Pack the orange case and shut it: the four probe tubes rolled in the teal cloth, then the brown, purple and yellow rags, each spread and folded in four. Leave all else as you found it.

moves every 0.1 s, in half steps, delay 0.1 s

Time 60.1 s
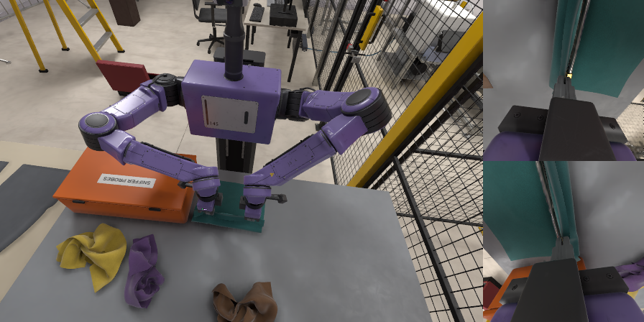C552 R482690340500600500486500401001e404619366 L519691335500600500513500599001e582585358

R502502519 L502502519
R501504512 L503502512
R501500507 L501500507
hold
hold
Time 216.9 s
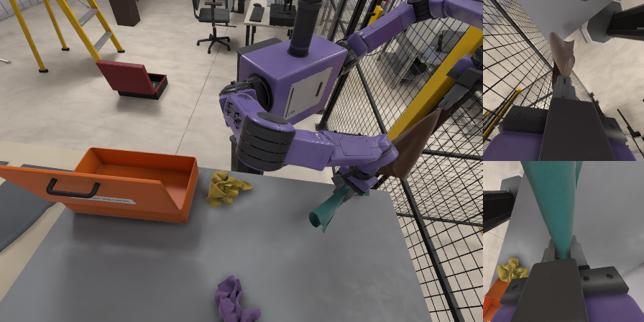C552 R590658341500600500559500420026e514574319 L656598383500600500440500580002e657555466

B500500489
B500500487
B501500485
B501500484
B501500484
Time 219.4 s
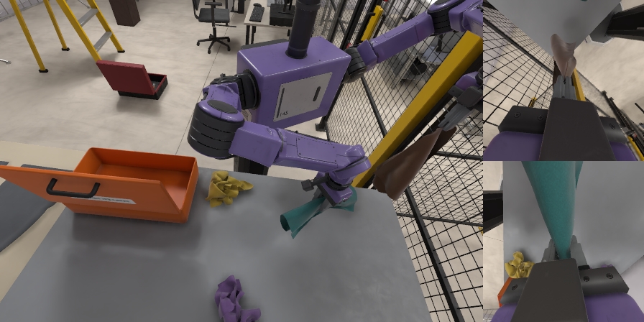C552 R570658332500600500542500409026e491574326 L643598360500600500458500591002e661555440

B501500485
B501500485
B500500484
B500500483
B501500482
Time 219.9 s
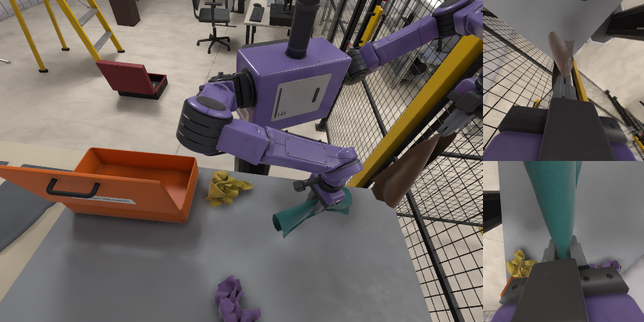C552 R564658330500600500536500407026e485574329 L638598354500600500463500593002e661555433

B501500483
B500500484
B500500484
B501500485
B501500486
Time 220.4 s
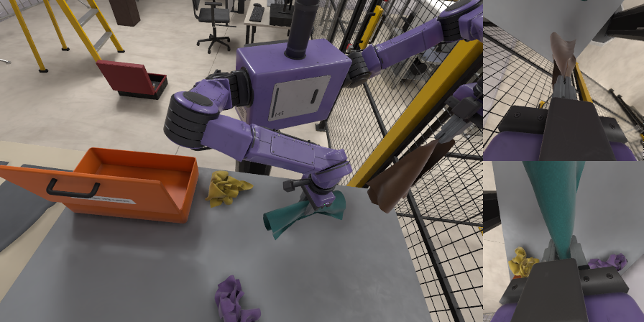C552 R558658329500600500530500405026e479574333 L633598348500600500469500595002e661555426

B500500488
B500500489
B500500492
B500500494
B500500496
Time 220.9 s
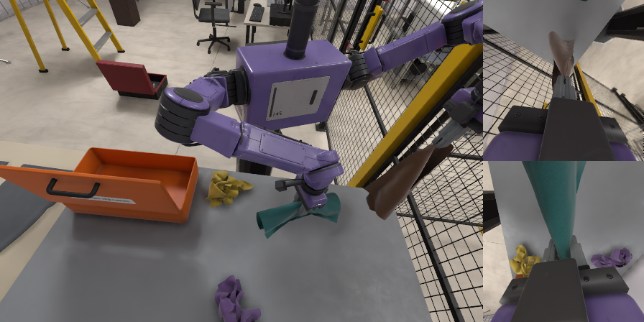C552 R554658328500600500527500404026e475574335 L630598344500600500473500596002e660555421

hold
B500500499
B500500497
B501500495
B501500492
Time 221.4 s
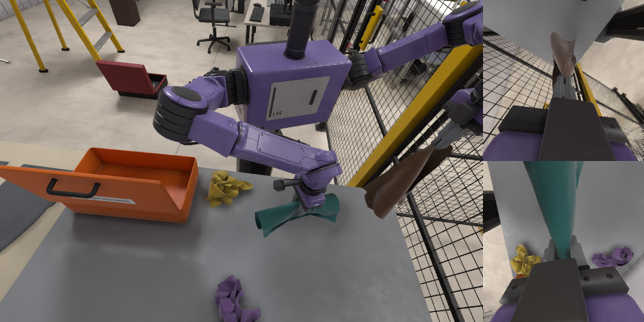C552 R553658328500600500526500403026e474574336 L629598343499600500474500597002e660555420

B500500490
B500500488
B501500487
B501500486
B500500485
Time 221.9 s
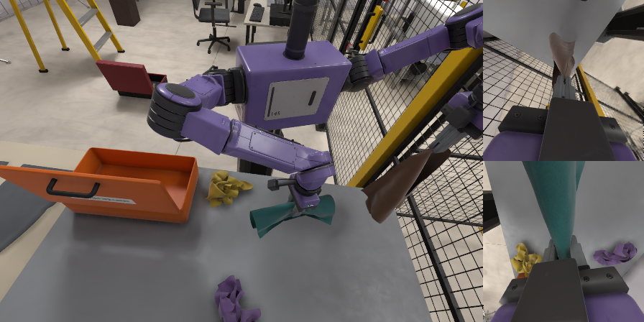C552 R548658327500600500522500402026e470574338 L625598339500600500478500598002e660555414

B500500483
B501500483
B501500483
B500500483
B500500483
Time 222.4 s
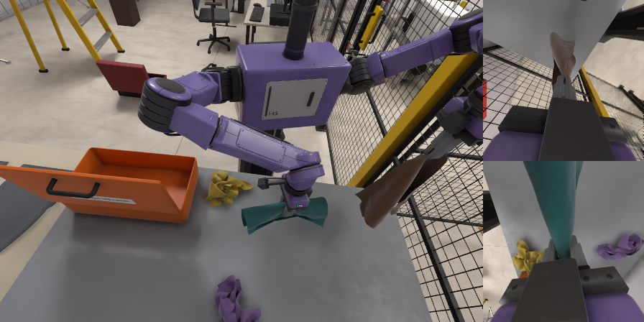C552 R542658327500600500516500401026e465574342 L619598335500600500484500599002e658555408

B501500484
B501500485
B500500486
B500500488
B501500490
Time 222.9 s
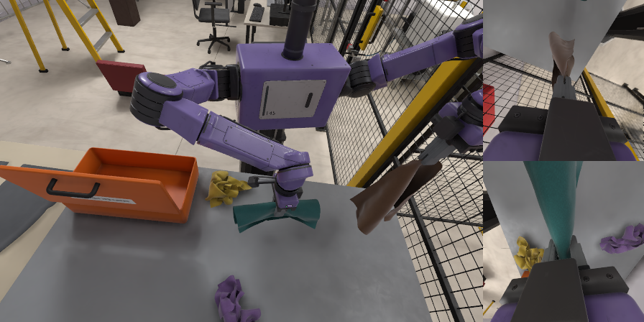C552 R535658327500600500510500400026e459574347 L613598330500600500490500599002e656555400

B501500492
B500500494
B500500496
hold
B500500499
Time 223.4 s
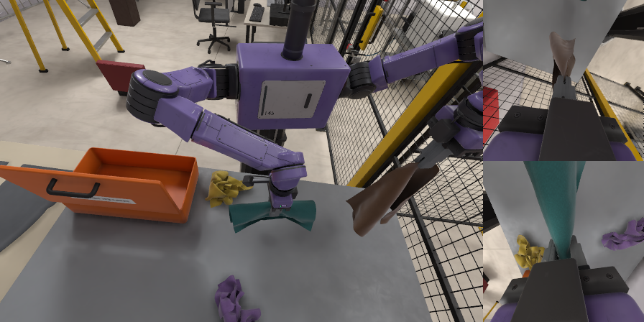C552 R533658327500600500507500400026e457574349 L611598328500600500492500600002e656555398

B500500497
B500500495
B500500492
B500500490
B500500488
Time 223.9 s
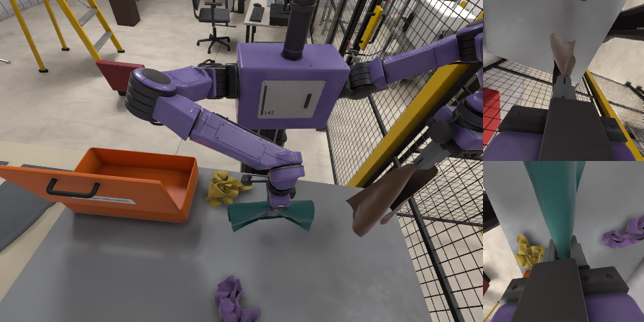C552 R532658327500600500506500400026e456574350 L609598327499600500494500600002e655555396

B501500487
B501500485
B500500484
B500500484
B501500483
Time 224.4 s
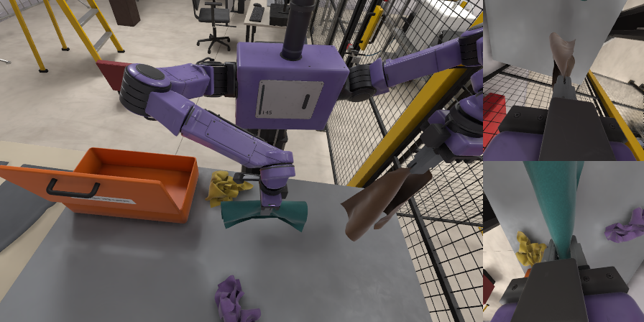C552 R526658327500600500501500400026e452574354 L604598323500600500499500600002e653555390

B501500483
B501500483
B500500483
B500500484
B501500485
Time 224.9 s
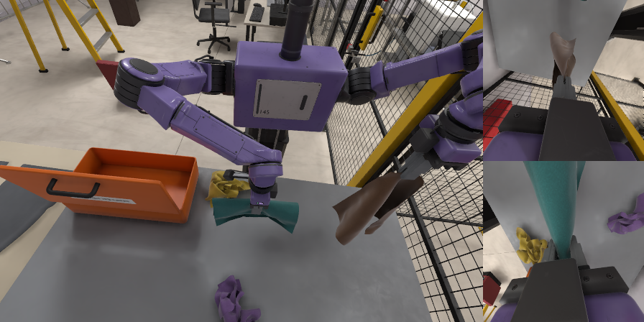C552 R519658328500600500494500400026e446574361 L596598319500600500506500600002e650555382

B501500487
B500500488
B500500490
B500500492
B500500495
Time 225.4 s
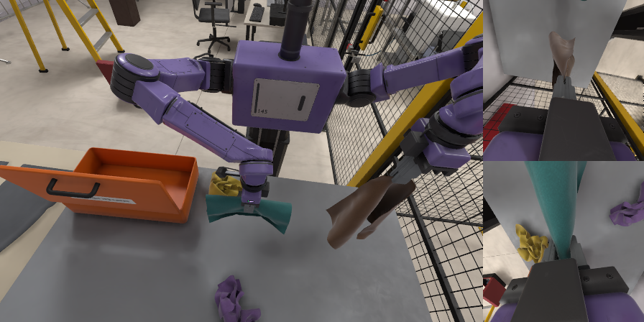C552 R514658329500600500490500401026e444574364 L591598317500600500510500599002e648555377

B500500497
B500500497
B501500492
B501500486
B500500486
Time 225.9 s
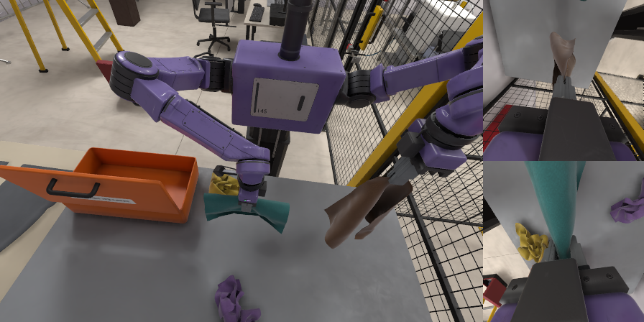C552 R512658330500600500488500401026e443574366 L589598316499600500512500599002e647555375

hold
hold
hold
hold
hold
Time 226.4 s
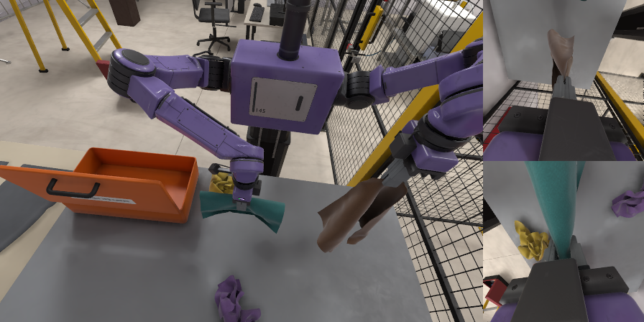C552 R509658331500600500485500401026e441574369 L585598315500600500515500599002e645555373

hold
hold
hold
hold
hold
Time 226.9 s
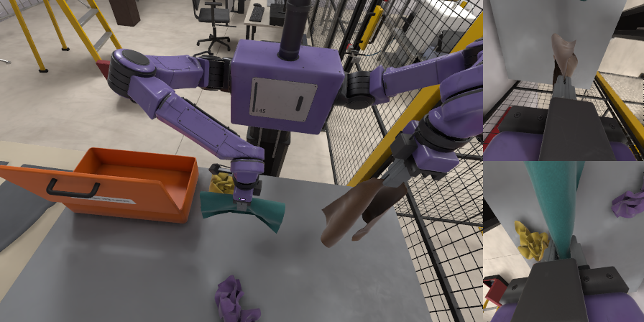C552 R510658331500600500485500401026e441574369 L586598315500600500514500599002e645555373

hold
hold
hold
hold
hold
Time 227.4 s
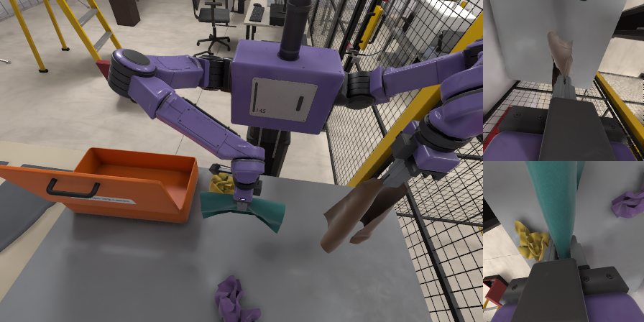C552 R510658331500600500485500401026e441574369 L586598315500600500514500599002e645555373

hold
hold
hold
hold
hold
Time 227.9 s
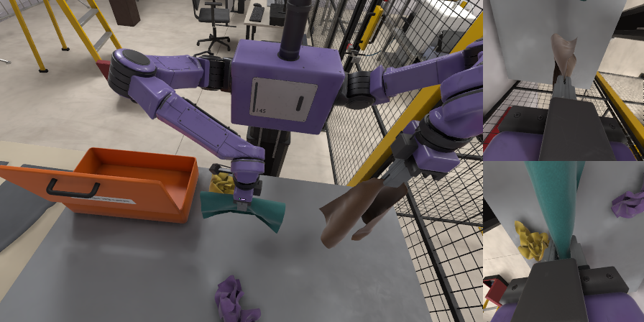C552 R510658331500600500485500401026e441574369 L586598315500600500514500599002e645555373

hold
hold
L504500495
L508500488
L516502477
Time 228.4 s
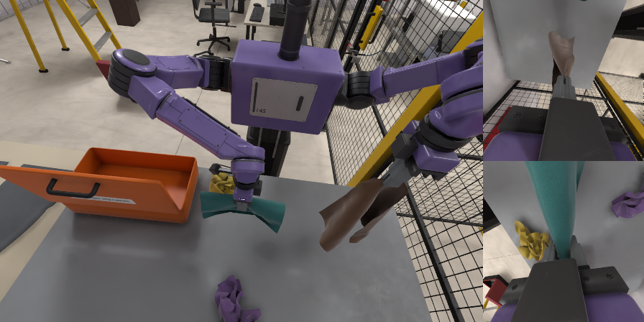C552 R510658331500600500485500401026e441574369 L586598314500600500514500599002e645556372

L524504465
L533508450
L542508436
L546508429
L547508427
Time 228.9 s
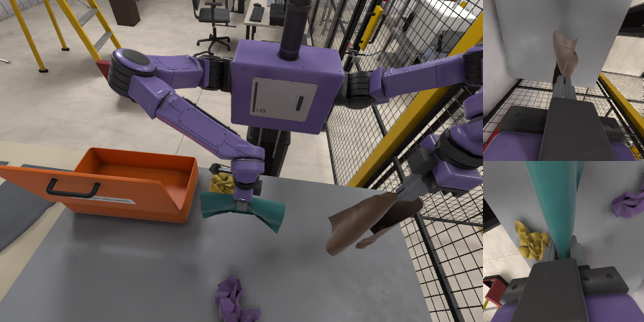C552 R510658331500600500485500401026e441574369 L592599305499600501514499599002e644557369

L547508427
L548508428
L548508428e482520464
L548510428e479522461
R503500499 L547516430e477524460
